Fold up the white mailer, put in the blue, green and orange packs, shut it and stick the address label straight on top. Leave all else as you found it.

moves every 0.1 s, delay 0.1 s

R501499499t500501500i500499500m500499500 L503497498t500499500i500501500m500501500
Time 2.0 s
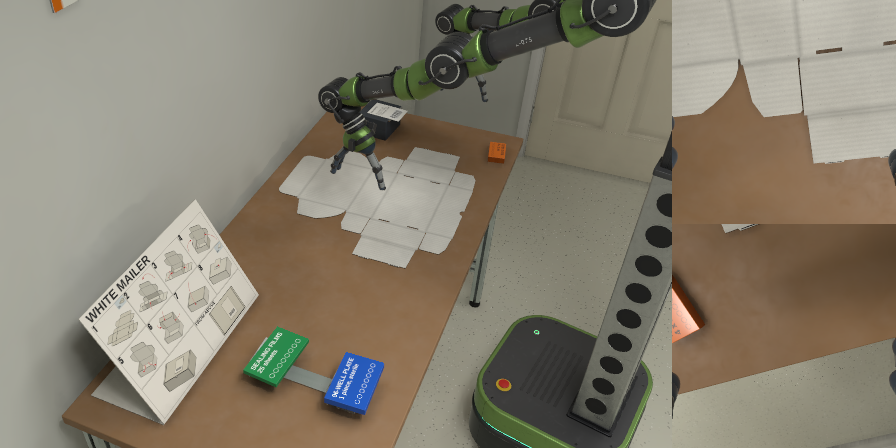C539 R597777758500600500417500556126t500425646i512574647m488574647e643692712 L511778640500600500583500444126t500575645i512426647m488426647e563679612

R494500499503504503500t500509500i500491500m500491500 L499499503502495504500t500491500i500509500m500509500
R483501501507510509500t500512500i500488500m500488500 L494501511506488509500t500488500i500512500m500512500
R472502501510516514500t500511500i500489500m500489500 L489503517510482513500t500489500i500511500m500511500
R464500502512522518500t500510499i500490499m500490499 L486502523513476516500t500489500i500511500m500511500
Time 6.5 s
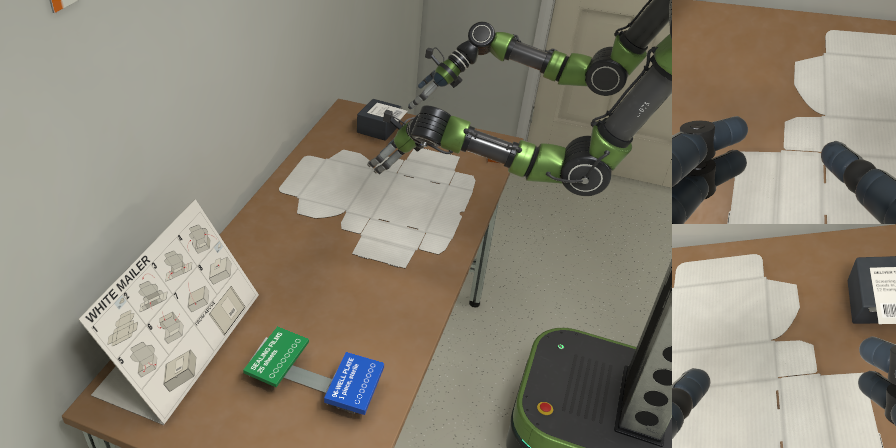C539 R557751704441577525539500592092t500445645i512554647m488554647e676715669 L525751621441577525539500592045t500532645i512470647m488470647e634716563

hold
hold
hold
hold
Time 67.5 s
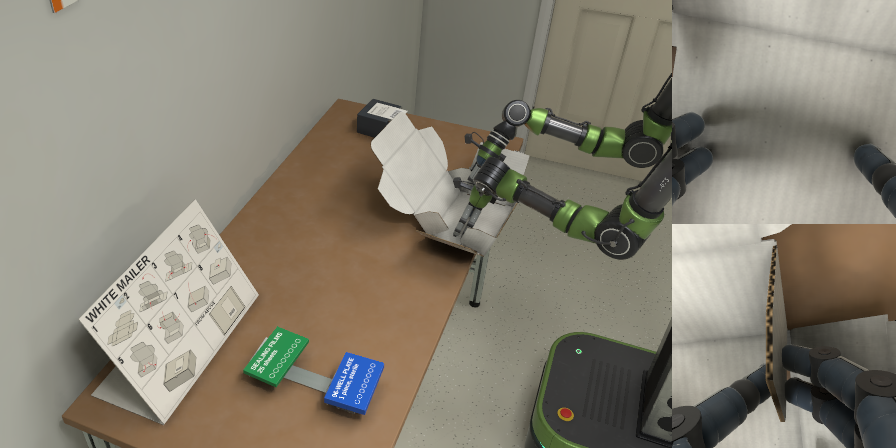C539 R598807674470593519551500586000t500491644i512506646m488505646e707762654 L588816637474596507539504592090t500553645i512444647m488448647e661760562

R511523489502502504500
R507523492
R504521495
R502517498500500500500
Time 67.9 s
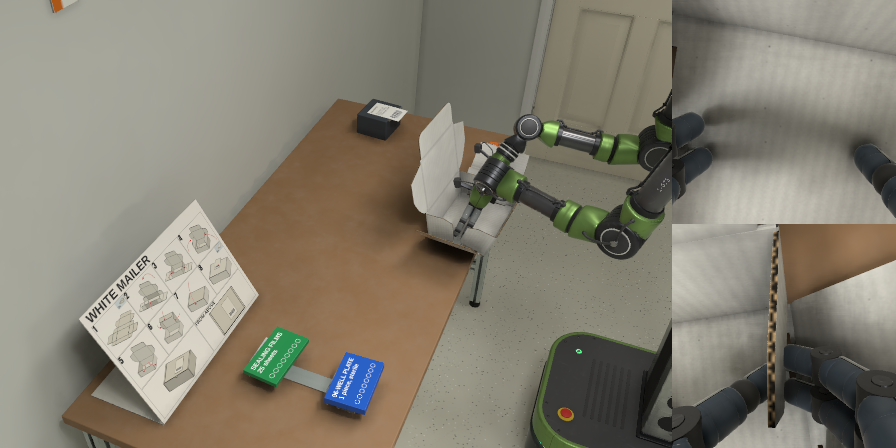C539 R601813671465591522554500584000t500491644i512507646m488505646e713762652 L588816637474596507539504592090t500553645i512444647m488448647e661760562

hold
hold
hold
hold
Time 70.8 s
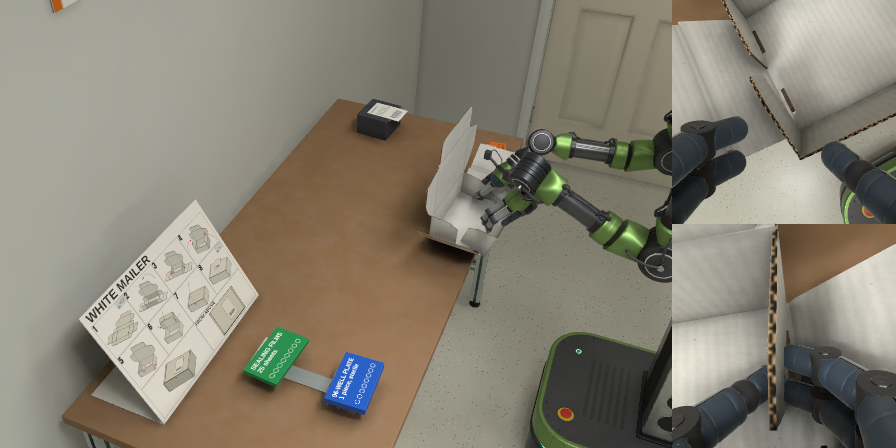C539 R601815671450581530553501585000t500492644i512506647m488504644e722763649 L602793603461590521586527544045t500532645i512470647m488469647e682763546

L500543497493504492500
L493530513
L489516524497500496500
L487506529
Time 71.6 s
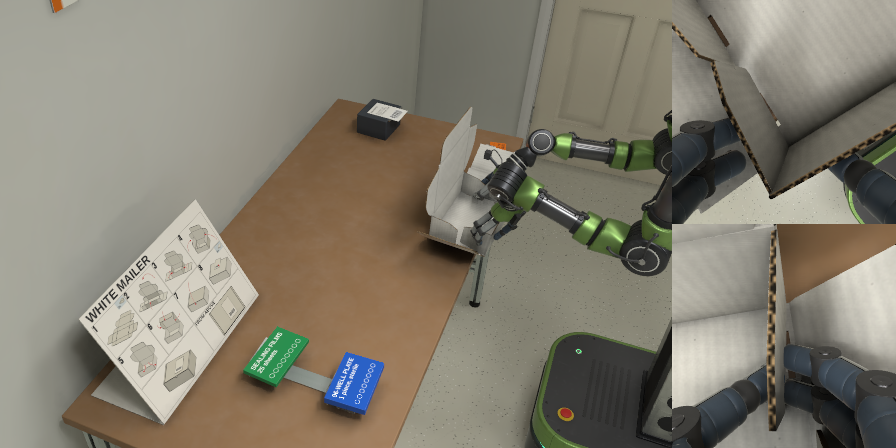C539 R601815671450582530553501585000t500492644i512506647m488504644e722763649 L598805609470594517589522539046t500532645i512469647m488469647e673763551

L502476463508490500500
L497461464515482499500
L490451466521476498500
L474452468523473494500
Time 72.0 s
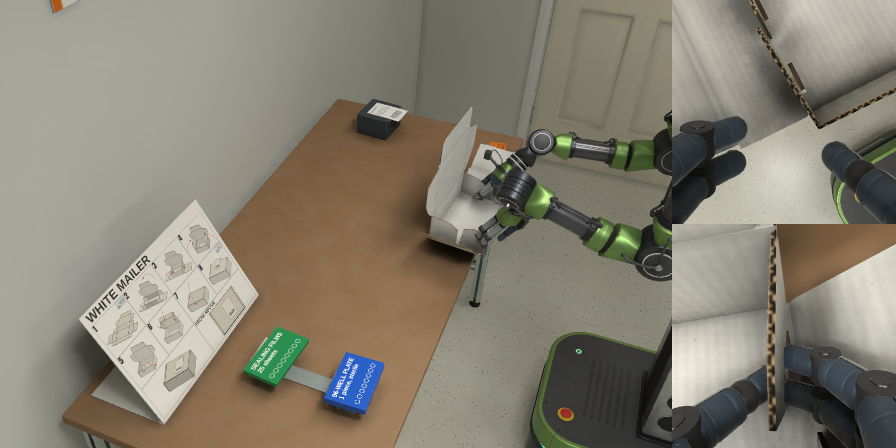C539 R601815671450582530553501585000t500492644i512506647m488504644e722763649 L597794597467591525582514556046t500532645i512469647m488469647e680763547

L459460470522474491500
L445473471520478487500
Rm500482492 L437484473518481485500
L433490474517484484500
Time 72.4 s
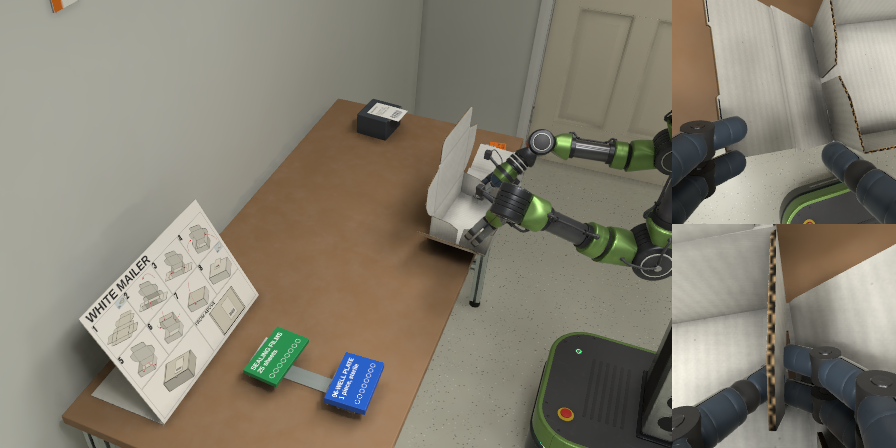C539 R601815671450582530553502585000t500492644i512506647m488504644e722763649 L581784588471588538563488576046t500532645i512469647m488469647e669762548

L433494475516485485500
L440502475514487487500
L451513476512490489500
L467527481510493492500
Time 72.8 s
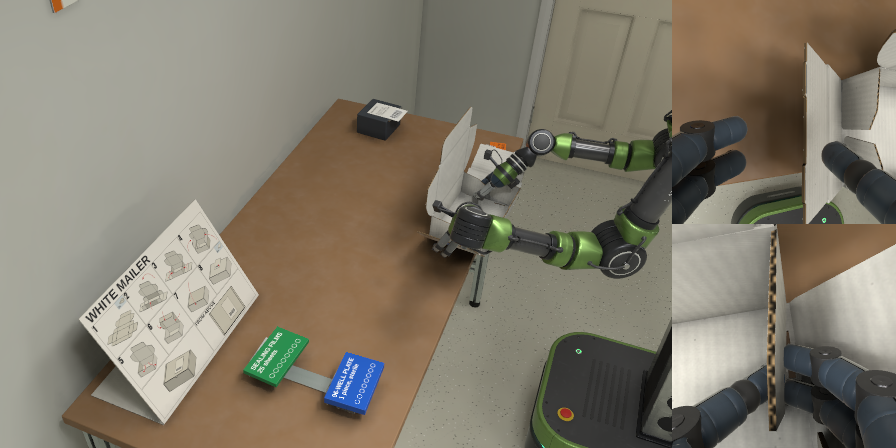C539 R601815671451582530553501585000t500492644i512506647m488504644e722763649 L561784579479584549547465581046t500532645i512469647m488469647e649758545

L481537487508496494500
L493540496506498497500
L500536503504500498500
L503524504502500499500
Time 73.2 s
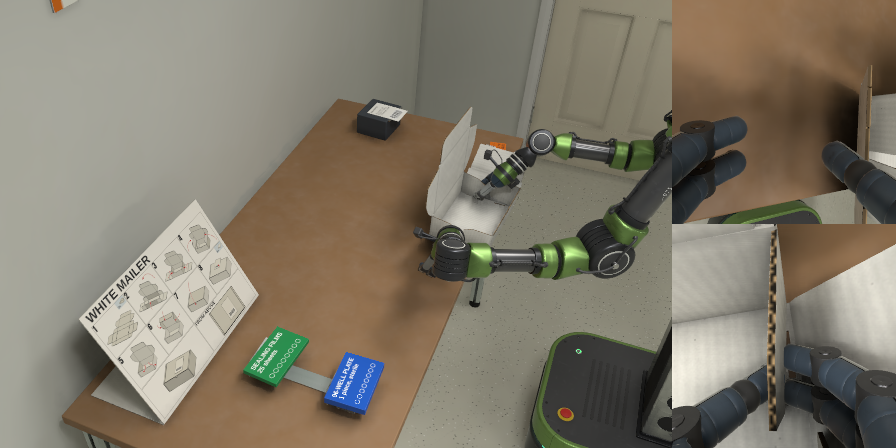C539 R601815671451582530553501585000t500492644i512506647m488504644e722763649 L556796577482581556542455579046t500532645i512469647m488469647e644756543

hold
L502504501
hold
hold
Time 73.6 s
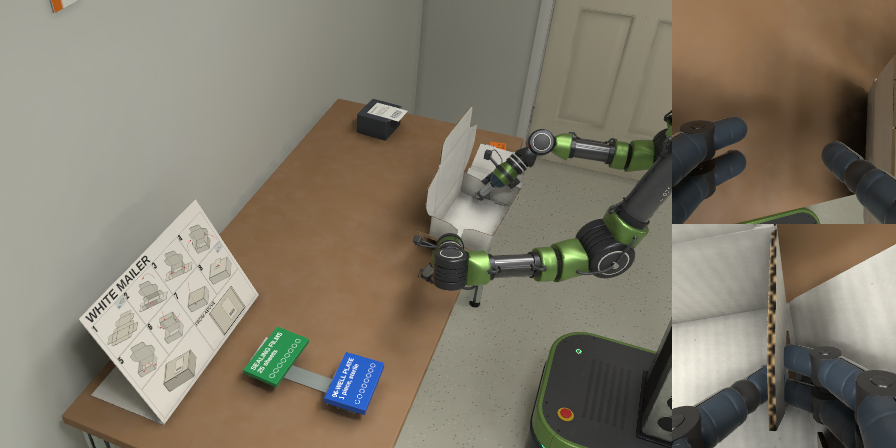C539 R601815671450582530553501585000t500492644i512506647m488504644e722763649 L557799578482580557542454578046t500532645i512469647m488469647e645756543

hold
R502502499
R502500499
R502499499
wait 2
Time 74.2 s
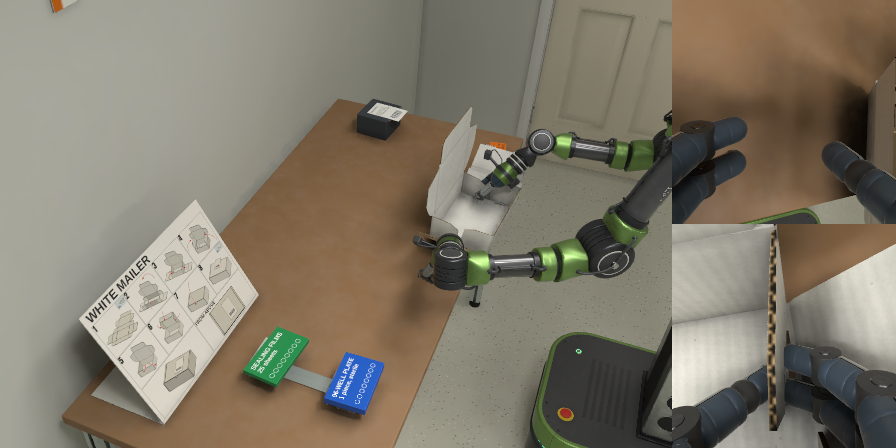C539 R601815671451582530553501585000t500492644i512506647m488505645e722763649 L557800578482581556542454578046t500532645i512469647m488469647e645756543

hold
hold
R500501500499500498500
R500501501497500495500
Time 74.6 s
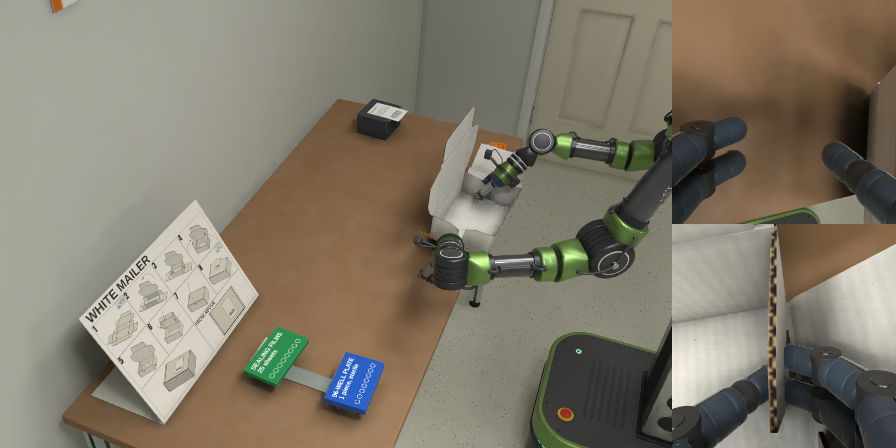C539 R602814671451582530553501585000t500492644i512506647m488505645e722763649 L557799578482581556542454578046t500532645i512469647m488469647e645756543

R500501501496500493500
R500500501495500492500
R500500501495500492500
R500500501496500492500
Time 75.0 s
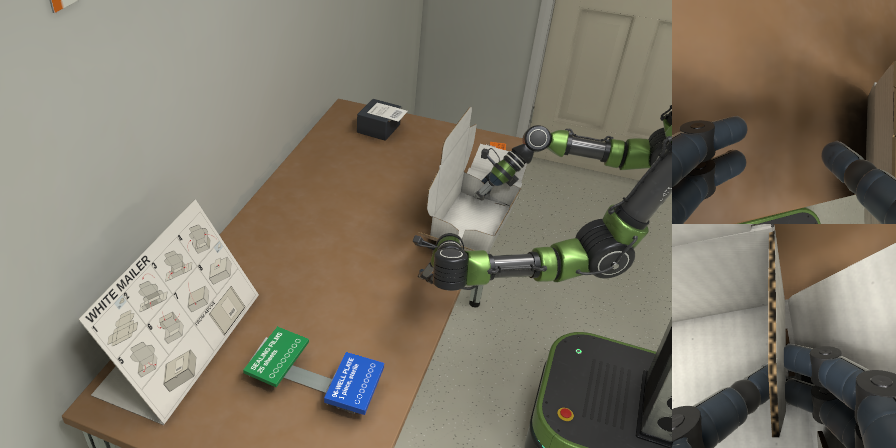C539 R601815671458587526554501584000t500492644i512506646m488505645e718763650 L557799578482581556542454578046t500532645i512469647m488469647e645756543

R500501500497500494500
R500501500
hold
hold
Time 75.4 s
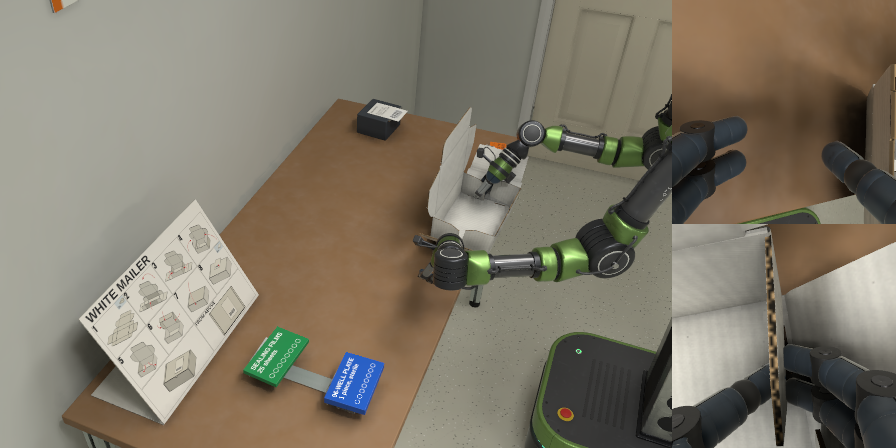C539 R601815671464590523554500584000t500492644i512506646m488505646e715763651 L557799578482581556542454578046t500532645i512469647m488469647e645756543

hold
R500500501499499498500
R500499501498500495500
R499498501496500493500
R499498501496500493500
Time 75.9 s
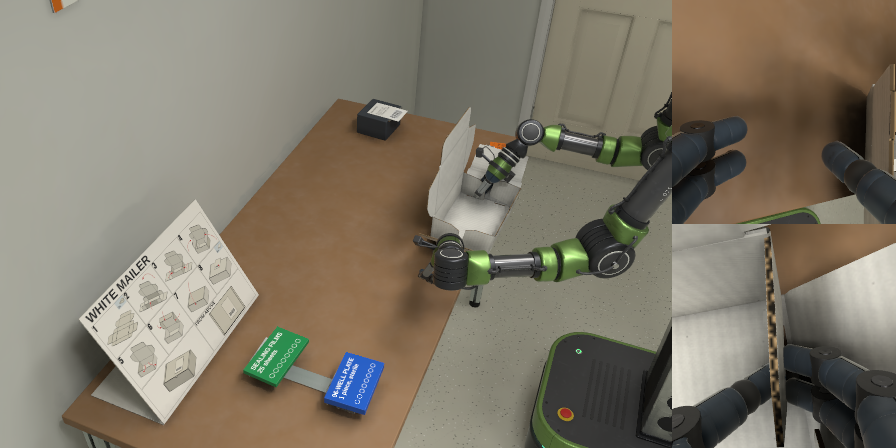C539 R601814671466592522554499584000t500492644i512506646m488505646e713762652 L557799578482581556542454578046t500532645i512469647m488469647e645756543

hold
hold
Rm500480489
hold
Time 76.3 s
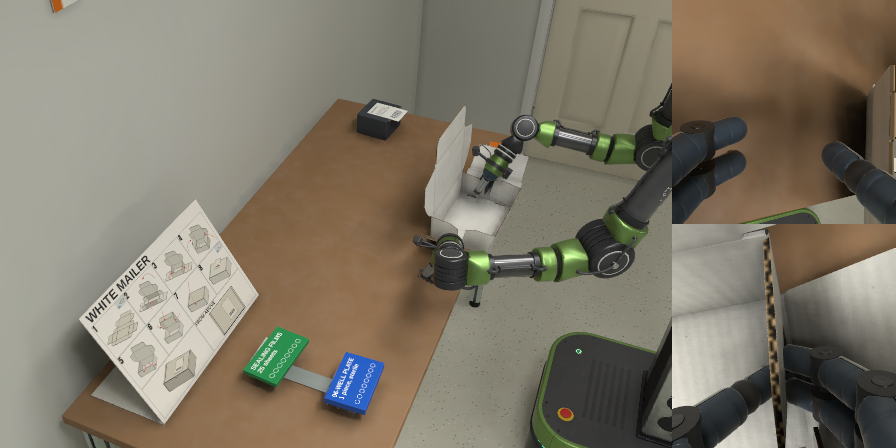C539 R601814671471594519554499584000t500492644i512506646m488505646e710762653 L557799578482581556542454578046t500532645i512469647m488469647e645756543

hold
R500503499501500497500t500522487i500479489m500484492
R500505499503500495500t500517491i500484492m500488495
R500507499504500494500t500514494i500486494m500491497
R500508499505500494500t500511495i500488495m500492497
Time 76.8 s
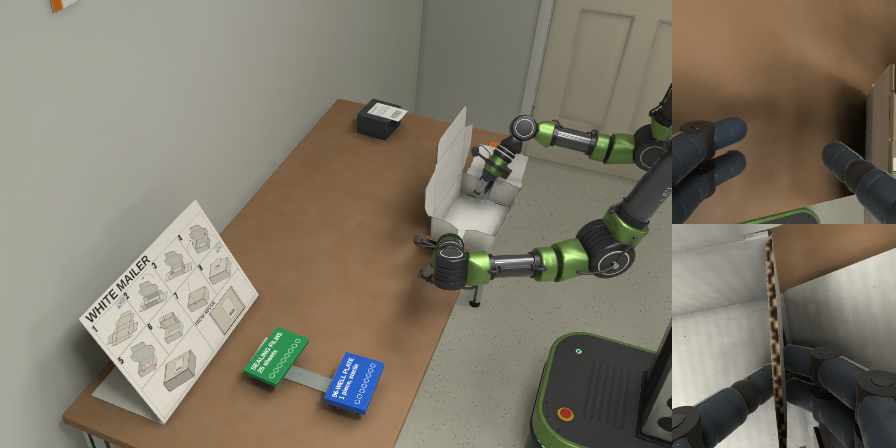C539 R601814671474594522554496584000t500492644i512506646m488506646e709762653 L557799578482581557542454578046t500532645i512469647m488469647e645756543

Rt500509496i500489495m500492497
Rt500508497i500490496m500494497
R500505500t500507497
Rt500506498
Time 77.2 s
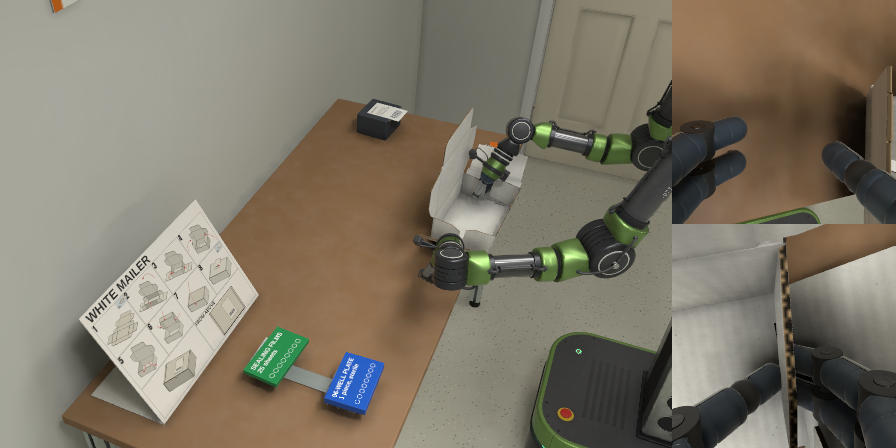C539 R601815671478594525554490584000t500492644i512507646m488506646e707762653 L557799578482581557542454578046t500532645i512469647m488469647e645756543

Ri500491497m500494498
Rt500505498
R501504500500499502500t500512494i500485493m500489495
R502504500501499506500t500522488i500478489m500481491
R503504500502499510500t500525485i500474486m500477488
R503503500502499512500t500525485
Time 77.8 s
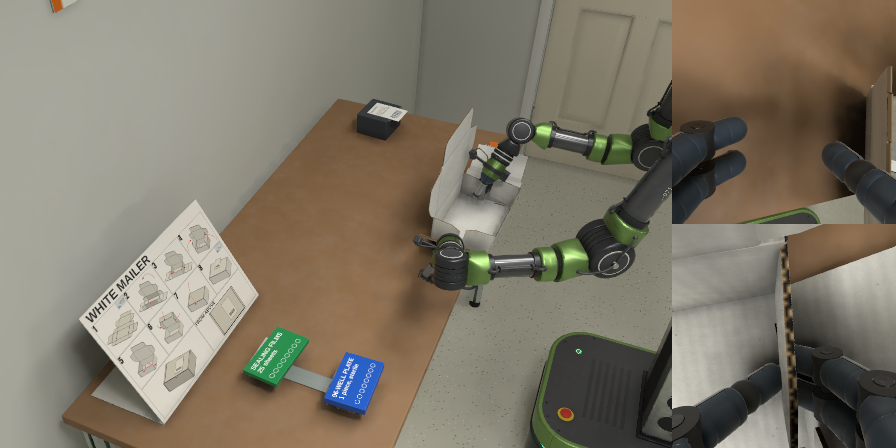C539 R601815671474593526554492584000t500492643i512507646m488506646e710762652 L557800578482581557542454578046t500532645i512469647m488469647e645756543

R504503500502499513500
R503503500502499513500
R504503499502500514500
R504502499503500514500
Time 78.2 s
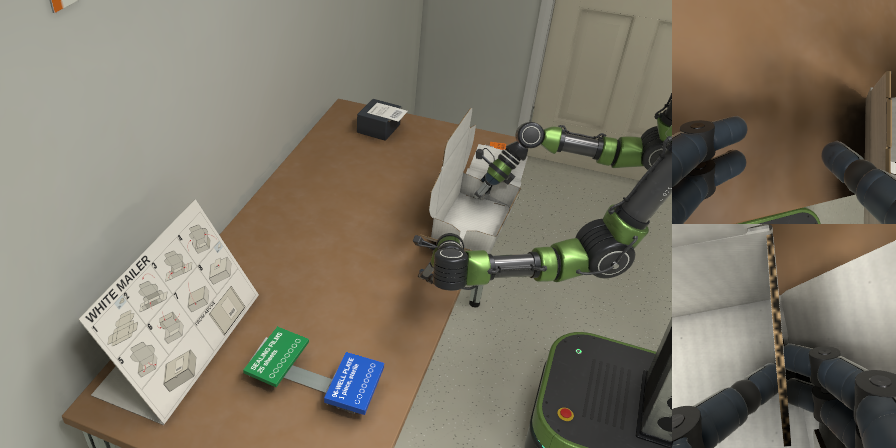C539 R601815671462588527553497585000t500492643i512506647m488505645e717763651 L557799578482581557542454578046t500532645i512469647m488469647e645756543

R504502500502500512500
R503502500
hold
hold
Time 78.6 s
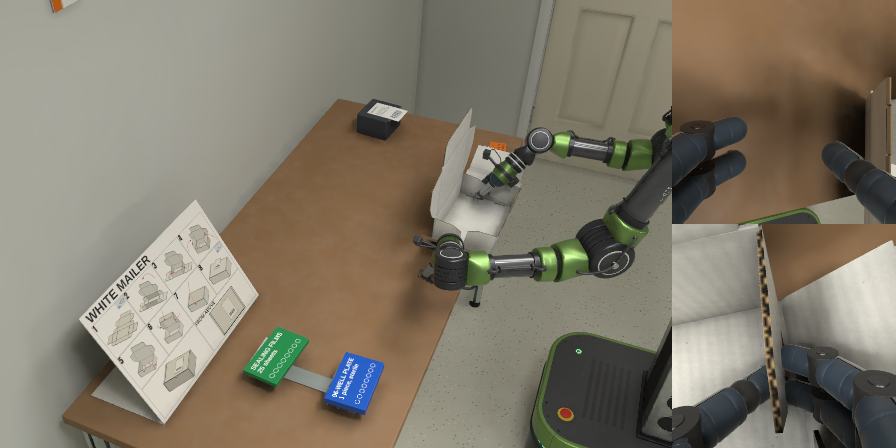C539 R602815671452583529554501584000t500491644i512505647m488505645e722763649 L557799577482581557542454578046t500532645i512469647m488469647e645756543

hold
R500502499503500498500t500527483i500477486m500480490 L511502504500497500500
R500501499505500493500 L521504510500495500500
R499500499507500490500 L528497520500495500500
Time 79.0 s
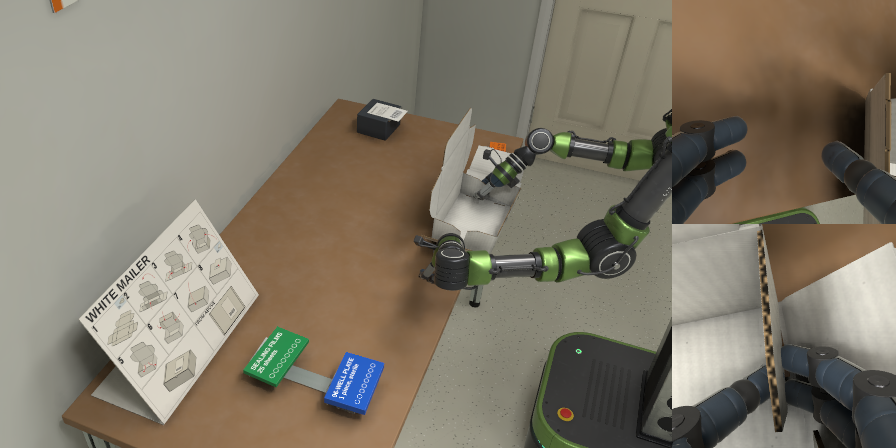C539 R601815671455584531553498584000t500491644i512505647m488505645e721763650 L559800579481581556540454579046t500532645i512469647m488469647e648758544

R499499500507500489500 L528487529500496500500
R500499500505500492500 L527478538499498501500
L526476545499499501500
L526478549497500502500
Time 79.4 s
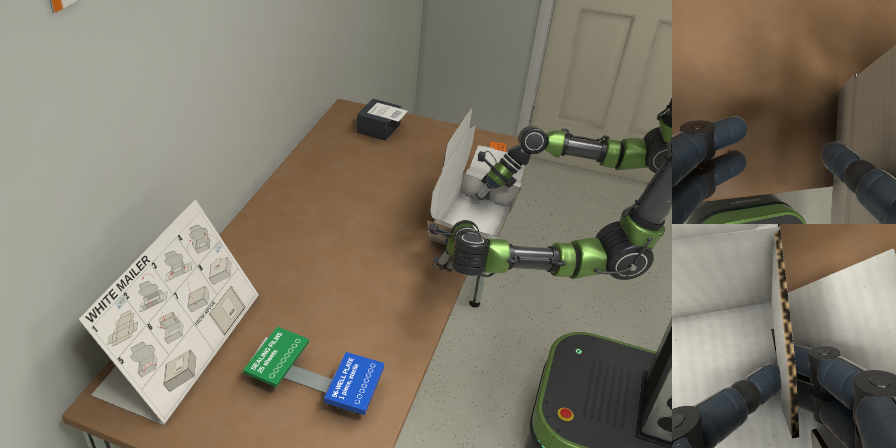C539 R601815671464586536553487584000t500492644i512506647m488505645e716763650 L568795590479581554538456581046t500532645i512469647m488469647e659761547

L525483550495500503500
L524489547491500505500
L522494543487500507500
R500501500 L520501539486500507500
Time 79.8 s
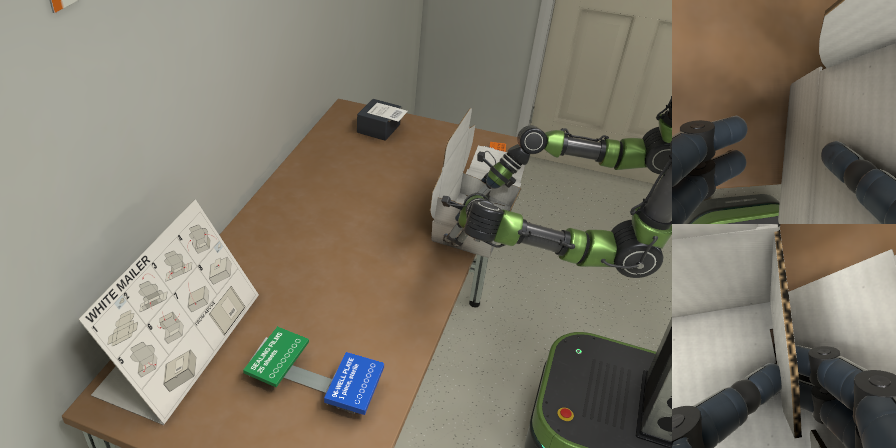C539 R601815671464586536553487584000t500492644i512506647m488505645e716763650 L575791606475585546539466585046t500532645i512469647m488469647e666762550

R500502500 L518508535486500507500
R500503500 L515517530489500506500t500501501
R501504499t500525485i500474485m500479489 L513525525491500505500t500503501
L509531520492500504500t500505502
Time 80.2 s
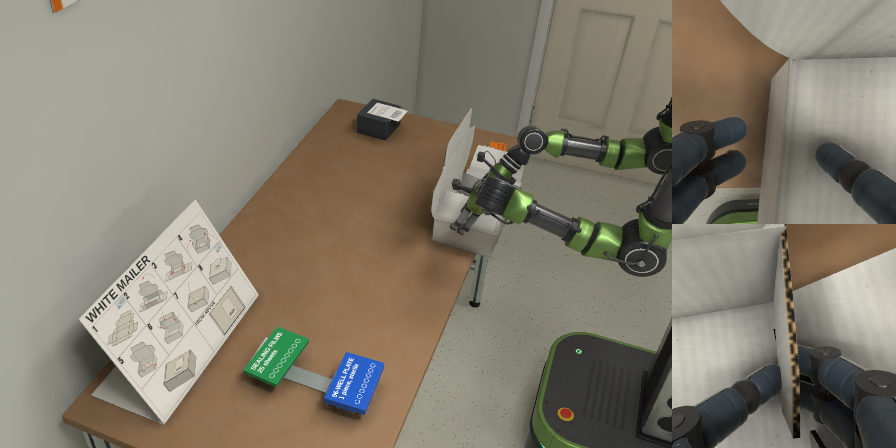C539 R601815671464586536553487584000t500492643i512506647m488505645e716763650 L580795616468589533541481589042t500528645i512469647m488469647e670762551

L505534515493500504500t500506502
L500534511492500505500t500506501
L496533508491500506500
L495529506491500506500
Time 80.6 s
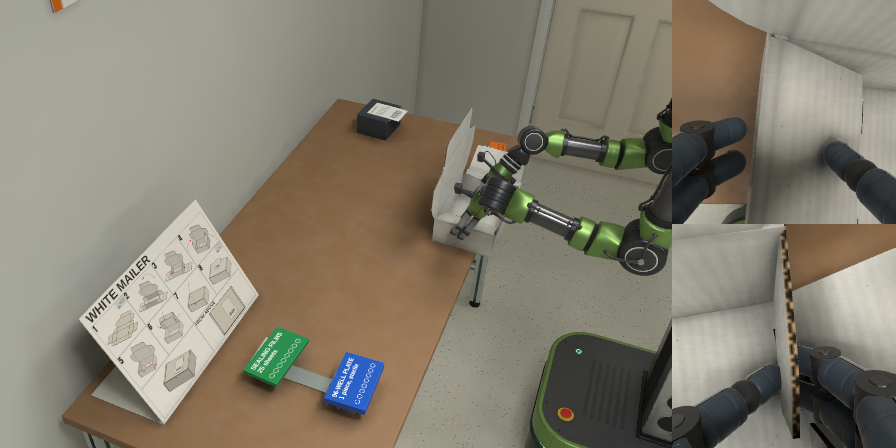C539 R601815671464586536553487584000t500492643i512506647m488505645e716763651 L580806620464590525541491591049t500535646i512469647m488469647e670762552

L495525505492500505500
L497517503t500499500
L498509501497500501500t500498500
Lt500497500
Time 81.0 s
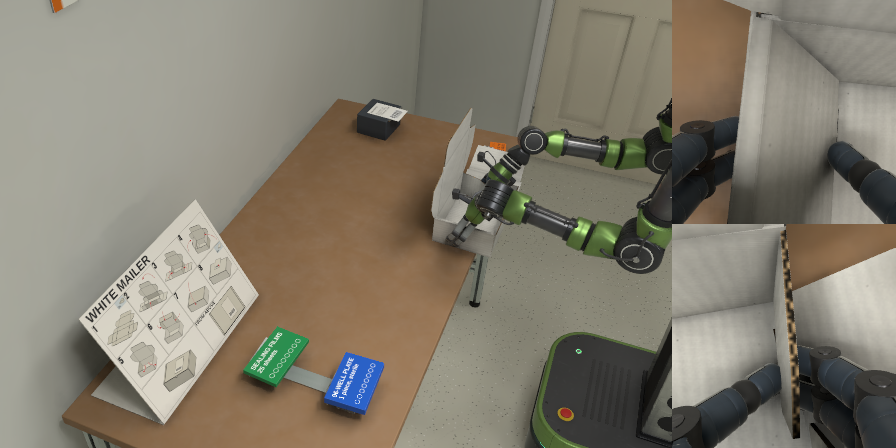C539 R601815671464586536553487584000t500492643i512506647m488505645e716763650 L579812622460590519542499591049t500536646i512469647m488469647e669762553

Lt500496499
L500500500t500496499
hold
L501500500499500501500t500499500i500506500m500505500
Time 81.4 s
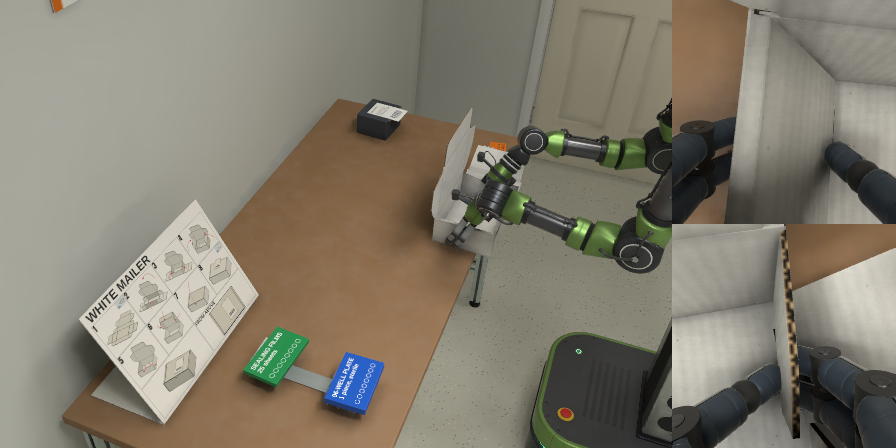C539 R601815671464586536553487584000t500492643i512506647m488505645e716763650 L579813622460590519542500591047t500534646i512469647m488469647e669762553

L503501500496500502500
L506503499493499504500i500506500m500505500
L506504499490499505500t500493499i500505499m500504499
L504505498490499505500t500480494i500515495m500513496
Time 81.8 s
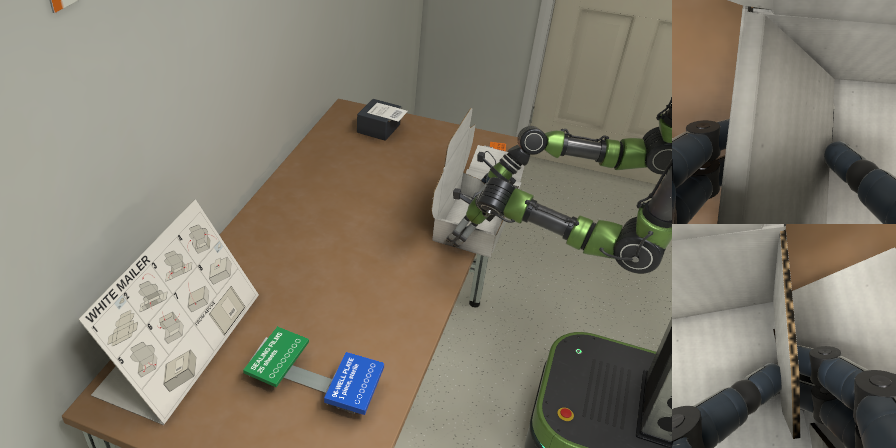C539 R601815671464586536553487584000t500492643i512506647m488505645e716763650 L580813621457589513541507591043t500533646i512472647m488472647e670762553

L502503497494500503500t500470489i500524491m500522492
L500501497498500500500t500473489i500526490m500523492
L500499498503500498500t500482493i500528490m500525492
L500498499505500497500t500483494i500527490
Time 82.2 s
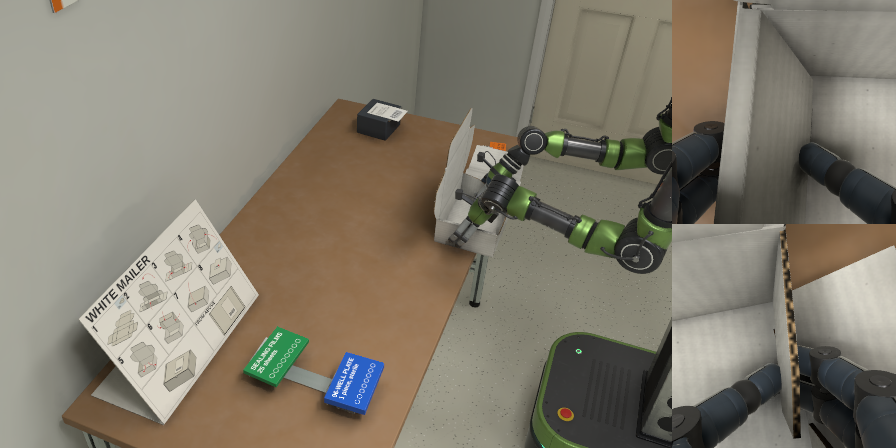C539 R601815671464586536553487584000t500492643i512506647m488505645e716763650 L579814620455589508540512591019t500517641i512479645m488481644e670762553

L501498500507501497500
L501497500507501497500
L501497501507501497500t500483493i500523491m500520492
Ri500473483 L501497501507500497500i500522491m500520492
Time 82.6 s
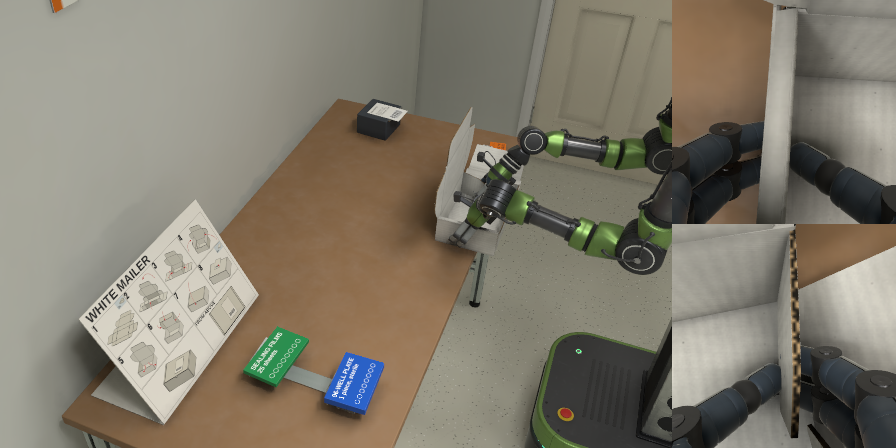C539 R601815671464586537553487584000t500492643i512507647m488504645e716763650 L579814619458590515541504591004t500510640i512488643m488489643e670762552

L501498501508500497500
L501498500508500497500t500486494i500520491
L501497500508501497500
L500497500508501497500t500485493
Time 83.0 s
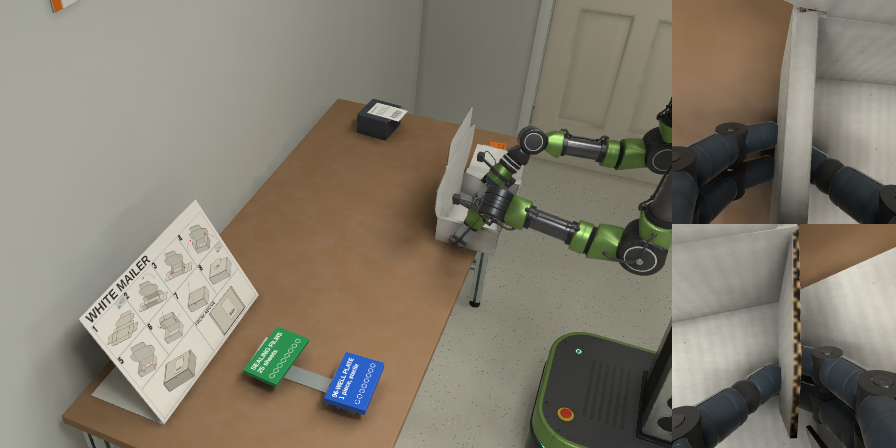C539 R601815671464586537553487584000t500492643i512507647m488504645e716763650 L579813619461590522541495591004t500511641i512490644m488490644e671762552

L500497500508500496500t500484492
L500498500507500496500
L500498499507500497500
L500498499506500498500
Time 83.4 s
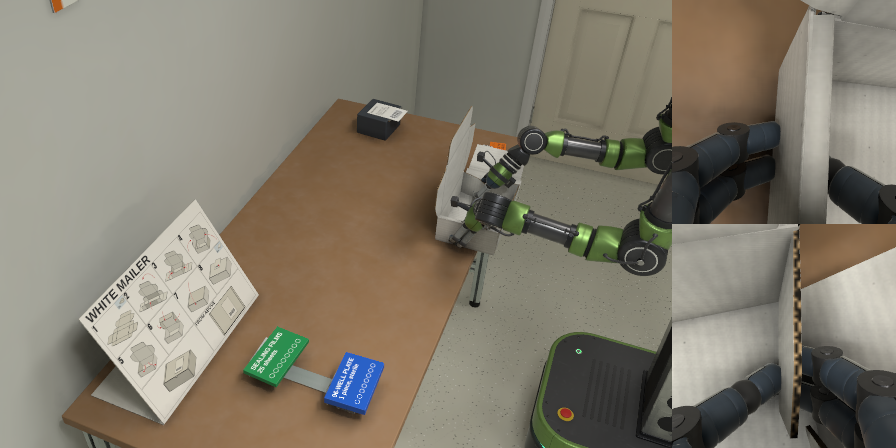C539 R601815671464586536553487584000t500492643i512507647m488504645e716763650 L579813619465589529541487590004t500511642i512491644m488490644e670762551

hold
L500498500503500499500i500517492
L500499499
hold
